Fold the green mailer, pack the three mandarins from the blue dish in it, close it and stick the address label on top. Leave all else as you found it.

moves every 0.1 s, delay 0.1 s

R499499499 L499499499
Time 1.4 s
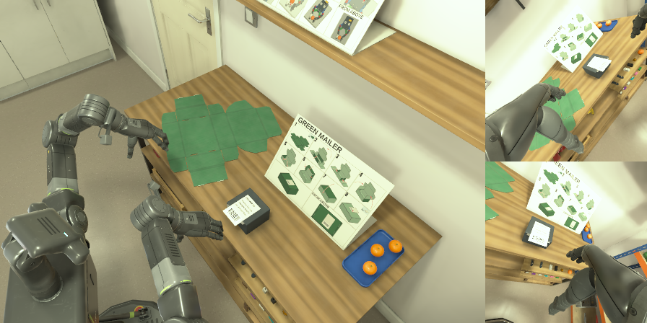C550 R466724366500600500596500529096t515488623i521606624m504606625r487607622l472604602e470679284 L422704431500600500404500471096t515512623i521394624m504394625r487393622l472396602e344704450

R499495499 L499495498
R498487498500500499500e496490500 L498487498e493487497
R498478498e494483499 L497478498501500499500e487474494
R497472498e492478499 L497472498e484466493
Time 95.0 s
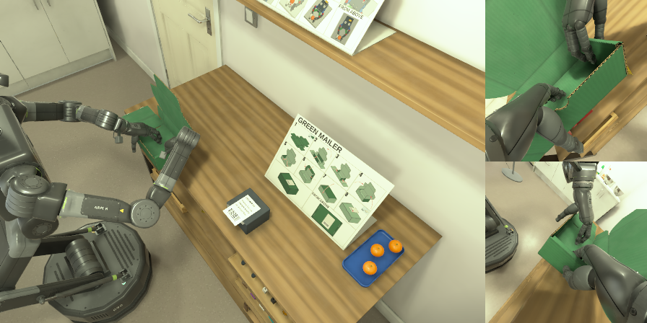C550 R430766474501600500432501573004t520561614i521581629m504578625r488580623l472588609e417738393 L395772499505600502408505460096t515512623i521396625m504394625r488394621l472397603e309750532

Rm500494498
Lm500505503
R500499501
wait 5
Lm500505501
hold
hold
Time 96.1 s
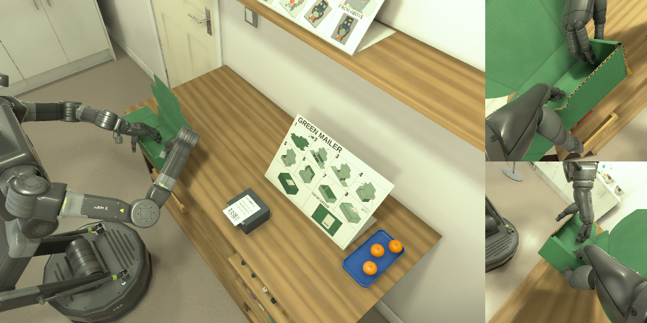C550 R430766474501600499431501573004t520562615i521582629m504579625r488580623l472588609e417737393 L395772499505600502409505460096t515512623i521396625m504394625r488394621l472397603e309750532

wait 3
L497503500
L497495499m500505503
L498481499497501505500e512489504
L499467498498502504500e516483505
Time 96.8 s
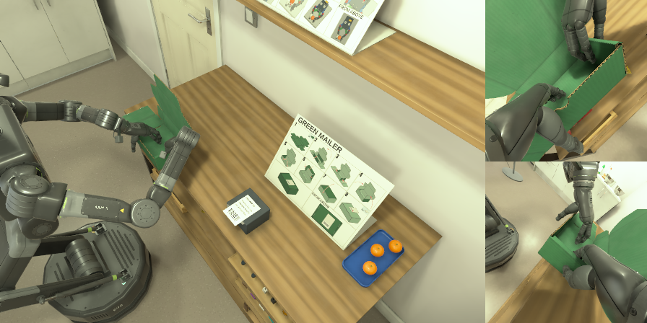C550 R431766474501600500431501573003t520562615i521582629m504579625r488580623l472588609e417738393 L394771498501600501408502460096t515512623i521396625m504396627r488394621l472397603e311748533

L497456498498504504500m500500499e519478506
L495453498498507505500m500496498
L494463500498511504500
L494475503499514503500
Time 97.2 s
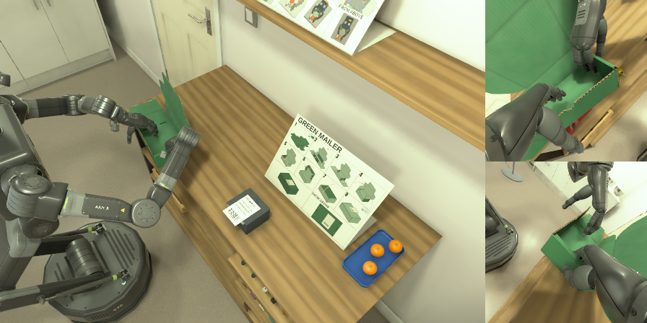C550 R431766474500600500432500573003t521563614i520583629m504579625r488580623l472588609e417738393 L394757498497600499406496465096t515512623i521396625m504397626r488394621l472397603e316742535

L494488506499517501500
L494494508500519500500
L494498508500519499500
L495499508500519499500
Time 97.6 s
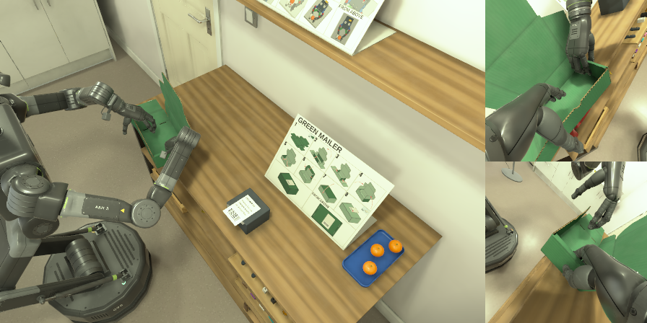C550 R431766474500600500432500573003t521563614i520583629m504579625r488580623l472588609e417738393 L391750500494600500401494491096t515512623i521396625m504394626r488394621l472397603e313737540

R499499499 L496499508499520499500
L496499508500520499500
L497499508500519499500
L498498508500518499500
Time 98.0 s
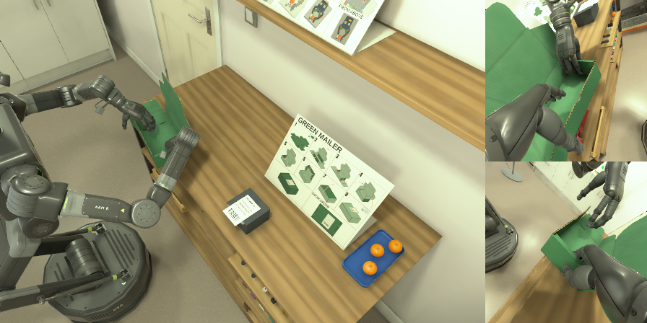C550 R431766474500600500432500573003t521563614i520583629m504579625r488580623l472588609e417738393 L390750503495600501401495515096t515512623i521396625m504394626r488394621l472397603e309736542

L498498506500515499500
L499498504500512499500
L499499502
hold
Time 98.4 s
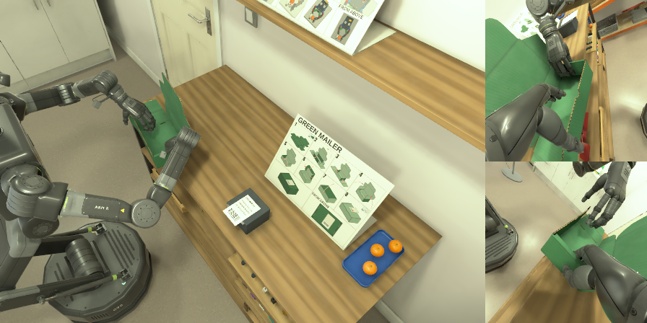C550 R431766474500600500432500573003t521563614i520583629m504579625r488580623l472588609e417738393 L390749506497600502407496537096t515512623i521396625m504394626r488394621l472397603e306735544

hold
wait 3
L498499499
hold
hold
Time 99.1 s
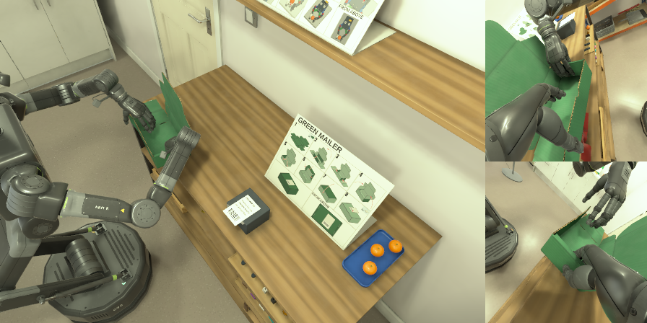C550 R431766474500600500432500573003t521563614i520583629m504579625r488580623l472588609e417738393 L390749506497600502408497538096t515512623i521396625m504394626r488394621l472397603e306735544

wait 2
Lt504498501i501496499m500499500
Lt530480502i502488495m500492499r500497500
Lt555450492i504473485m500482496r499487496l498496497
Lt555423472i505468477m500468488r497477489l494490493
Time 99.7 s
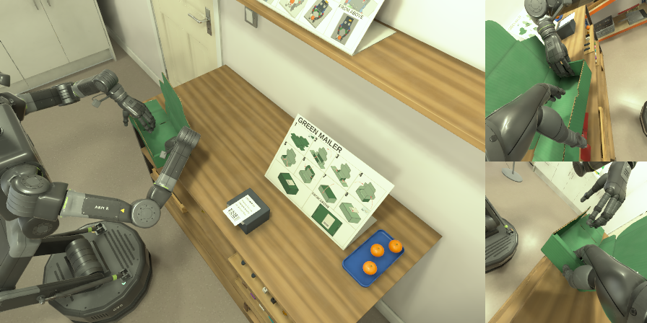C550 R431766474500600500432500573003t521563614i520583629m504579625r488580623l472588609e417738393 L389749506497600502408497538096t533502625i522388622m504390625r487391621l472397603e306735544

Lt522411455m500463480r496471482l490484487
Lt489429459l490484486
Lt476459476i501494494m500486489r498490492l493488488
Li501493492m500495494r499492492l496494494
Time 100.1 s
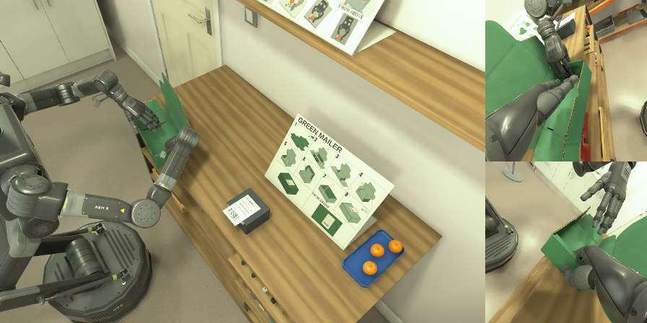C550 R431766474500600500432500573003t521563614i520583629m504579625r488580623l472588609e417738393 L389749506497600502408497538034t569405579i526363604m504350606r484361604l463383592e306735544

Lt491495498i501495494l498497496
L500500501499502500500i500497496r499496495l500500499
L500502504499506501500i500500499m501501500l500498497
L502504508498510502500i500500499m501501500
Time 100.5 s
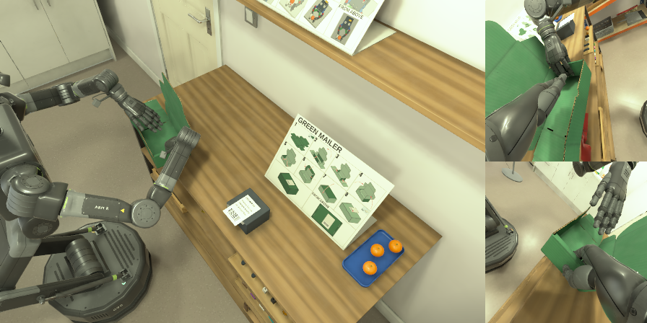C550 R431766474500600500432500573003t521563614i520583629m504579625r488580623l472588609e417738393 L390750507496600501409496541026t555396575i526360601m504350606r482355598l461379587e306735544

L504506512497514502500i500500499m500501500
L505508513496517502500i500496495m500495494
L506509513496519503500
L507509513496519503500
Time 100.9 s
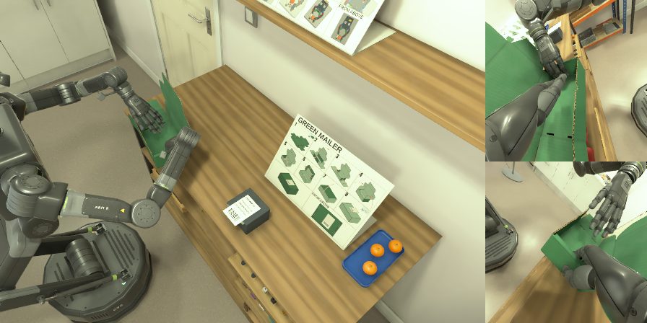C550 R431766474500600500432500573003t521563614i520583629m504579625r488580623l472588609e417738393 L391753511493600498419496558024t555396575i526361602m504352608r482355597l460377585e307735544

L509510513496519502500i501496495
L510511511495518502500
L510512509496517503500
L511516502497515502500m500501500
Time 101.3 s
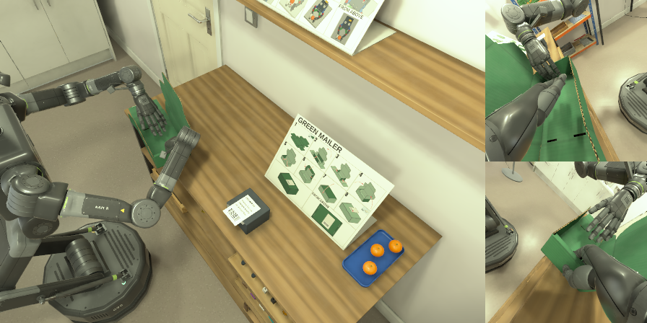C550 R431766474500600500432500573003t521563614i520583629m504579625r488580623l472588609e417738393 L395757516488599493437498577026t555396575i526360601m504350606r482355597l460377585e314733541

L512524492498511501500m500497496
L513530482
L513531477500502500500
L512526477
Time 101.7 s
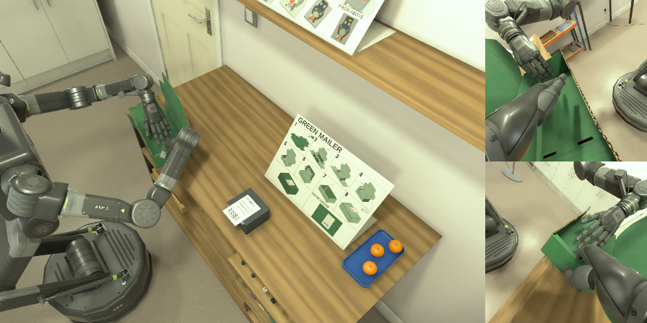C550 R431766474500600500432500573003t521563614i520583629m504579625r488580623l472588609e417738393 L400768512486599492447499585026t555396575i527359601m504350607r482355597l460377585e322734536

L510519479
L508512483
L506507486
L505503488
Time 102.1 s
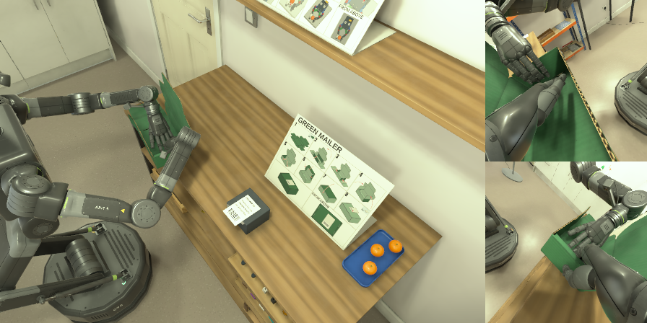C550 R431766474500600500432500573003t521563614i520583629m504579625r488580623l472588609e417738393 L405775504485599492448499585026t555396575i527359601m505350606r482355597l460377585e325738531

L504503490m500497495
L503505493m500497495
L501508496m499497495
L499510498m499497495
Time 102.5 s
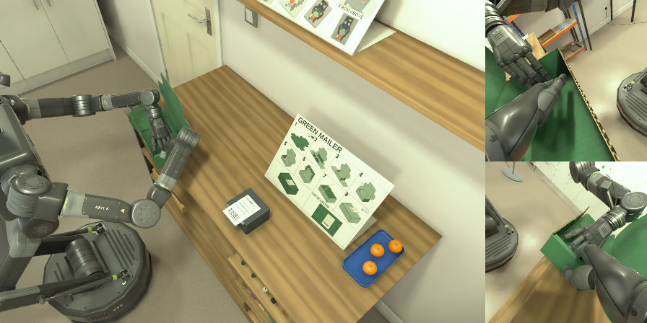C550 R431766474501600500432501573003t521562614i521583629m504579625r488580623l472588609e417738393 L407777501486599492448500585027t555396575i527359601m506348604r482355597l460377585e327739528

Rt500504495m500502501 L499510498m498498496
Rt499506492m501504501 L499509499m498499497r500501502
Rt498507491m501505502 Lm497503501r500501502
Rt499512488m501502500 Lm497503501
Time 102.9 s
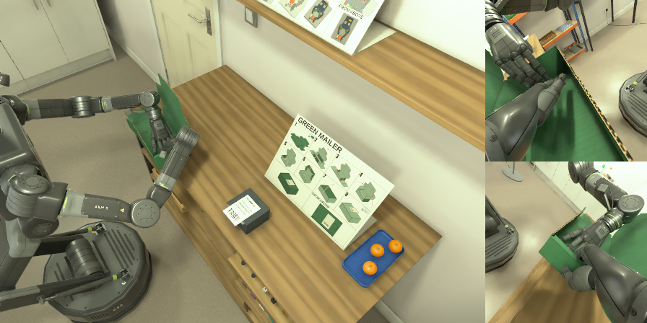C550 R430766474501600499432501573006t520559614i520580629m504581626r488580623l472588609e417738393 L407779501488599490448502585029t555396575i527359600m506344599r483353595l460377585e327740528

Rt501518484m500499500 Lm496502499
Rt502521482 L498504499i500497496m496503501
Rt502520484 Lm496501501r499503504
R499498501501499500500 L498504498503499503500i500497495m496501502
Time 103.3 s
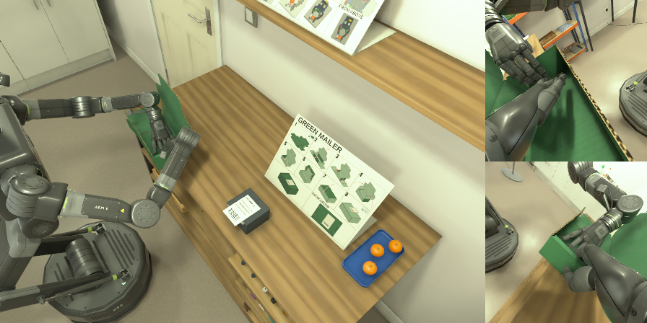C550 R431766474500600499432501573005t519560613i520580629m504581626r488580623l472588609e417738393 L407779500488599490448502585029t555396575i527359600m505345597r483352594l460377585e326741528

R499498501501498500500 L497503498503498503500i500497495m496502503
R499498501501496501500t502506497 L496503497503497503500i500497495m496503504
R500498502501495501500t503511494 L496504496502496503500i500497495e497499503
R500498501501495501500t503513492 L495504496502496503500i500500499m497503505r500504505e497499503
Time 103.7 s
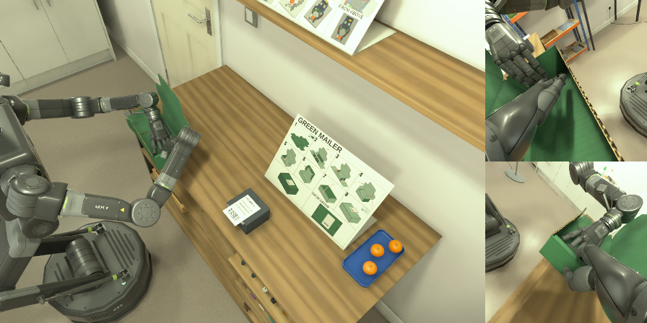C550 R431766474500600500429501571006t520559614i520580629m504581626r488580623l472588610e417737393 L406779500489599490445502584030t555396575i526358599m504345597r482352595l460377585e325741528

R499499501500496500500t502515491 L495504496503496503500m497503505
R499499501500496500500t501517488 L496504496503496503500r500505505
Rt501520484 L496504497502497504500i501498497m497504505
R499499500501498501500t501522480
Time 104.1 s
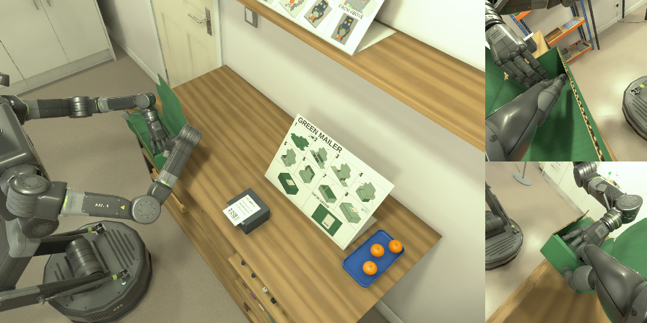C550 R431766474501600499425501567005t521560615i520581629m504581626r488580623l472588609e417736395 L405779499490599489441503580028t555396575i526360601m504345600r482354596l460377585e323742530

L497505499503499504500i501497496r501506506
L498505499
Rt501507494 Lm497504504r500506506
Rt502510491 Lm497504505r500506506
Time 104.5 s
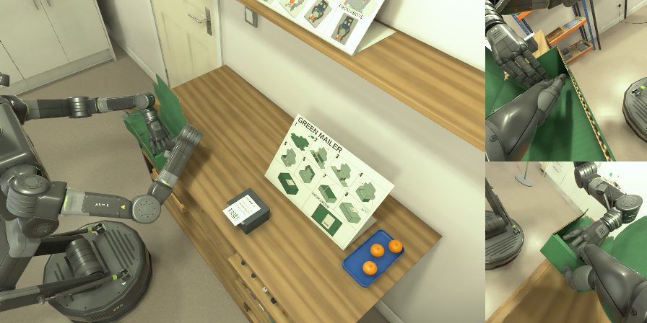C550 R431766474501600499425501566005t520562614i520582628m504581626r488580623l472588609e417736396 L405779498490599488440503580028t555396575i527359601m504346600r482355596l460377585e322743530

Rt501507495i500495500 Lr500506506
Rt500502499i500501500 Lm497503504r500506506
R499498500t500501500i500503500m500501500r500501500l500501500 Lm497504505
Rt500501499i500503500m500502500r500502500l500502500 Lr500506507
Rt500500499i500503500m500503500r500503500l500503499 Lm497505505
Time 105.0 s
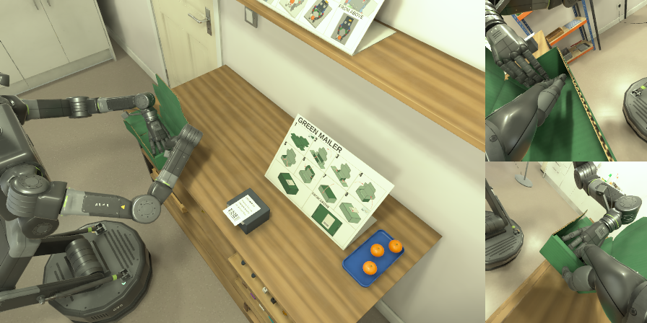C550 R431766474500600500425500566009t521558615i520582629m504581626r488580623l472589609e417736396 L405779498490599488440503580028t555396575i527359601m504346601r482355597l460377585e322743530

Rt499499499i500504500m500504500r500504500 Lm497505506
Rt497481505i500512499m500508500r500507499l500507497
Rt495461509i501520497l500507497 Lr500505506
Rt496458508i501526494m500503500r500502499
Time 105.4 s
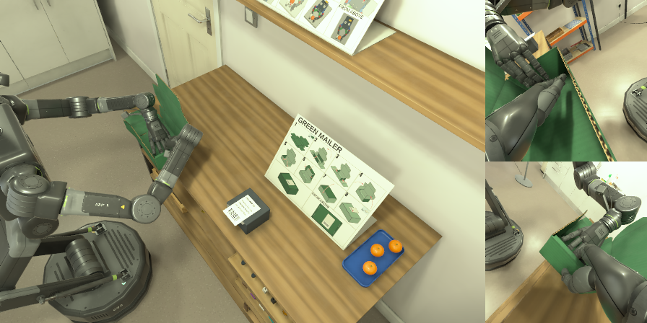C550 R431765474500600500425500566032t518541620i520588629m504589626r488588623l473592608e417736396 L405779498490599488440504580028t555396575i527359601m504346601r482355597l460377585e322743530

Rt497468504i502526492m500499500r500499499l499504499 Lm497506506
Rt499484501i501520492m500497500l499502499
Ri500504498m500496499l499500500 Lr500505505
Rt500497500i499500500l500498501 Li500497497m497505505
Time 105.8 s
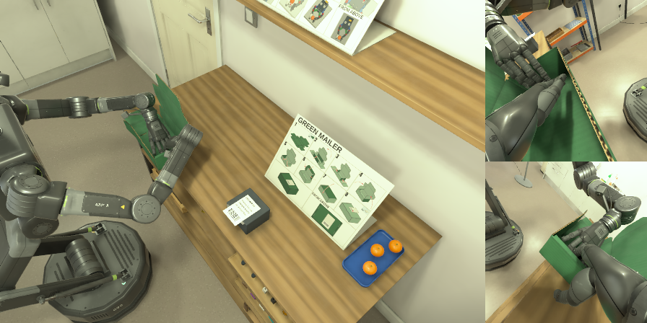C550 R431766474500600500425500566074t515510624i522610622m504587626r488586622l472594607e417736396 L405779498490599488440504580028t555396575i527360601m504346601r482355598l460377585e322743530

Ri499498501l500496502 Li499497496m497506506
Ri499499500 Li499497496
Ri500499500l500496501 Li499497496
Li499497496r500506506
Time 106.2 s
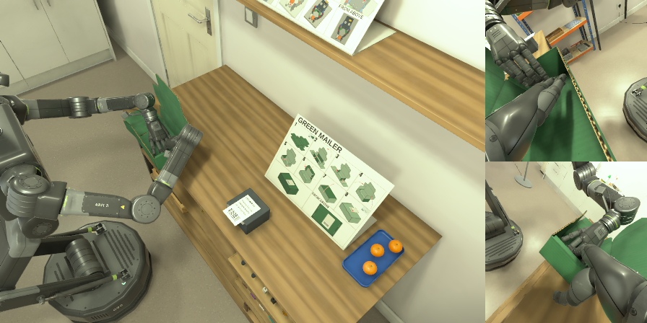C550 R431765474500600500425500566073t515509624i521608623m504586625r488586622l472590609e417736396 L405779498490599488440504580029t555396575i528358599m504346601r482355597l460377585e322743530

Li498497495
Ri500498501 Lm498507507
hold
Li497498497m498507508
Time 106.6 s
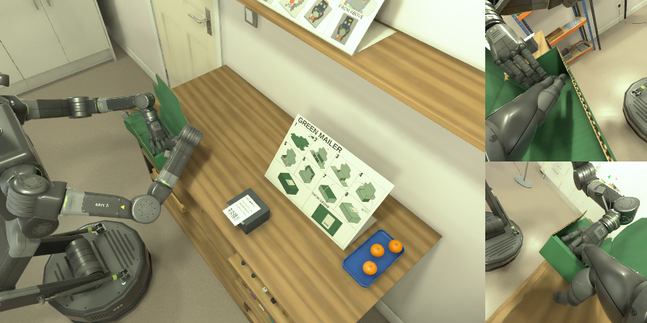C550 R431765474499600500425499566072t515508624i521607624m504586625r488586622l472588609e417736396 L405779498490599488440504580029t555396575i528357596m504346600r482355597l460377585e322743530

Li497498497
Li497498498m499508508r501506507
Ri500498500 Lm499508508
Lm499508509
Lm499508509
Ri500495502 Li496498498
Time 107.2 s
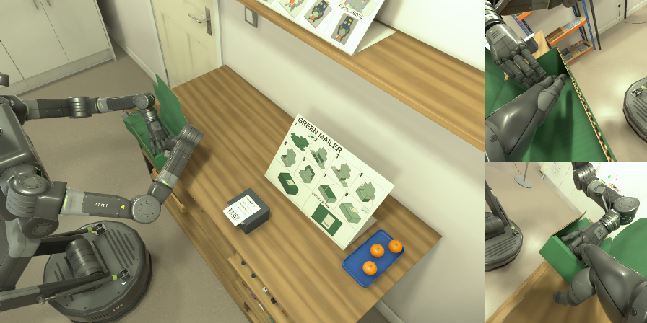C550 R431765474499600500425499566072t515508624i521606624m504586625r488586622l472588609e417736396 L405779498490599488440504580029t555396575i528357596m504346601r482355597l460377585e322743530

Ri500493502 Li496498498
Ri500492503
Lm500508509
Ri500492502
Li496499499m500509509
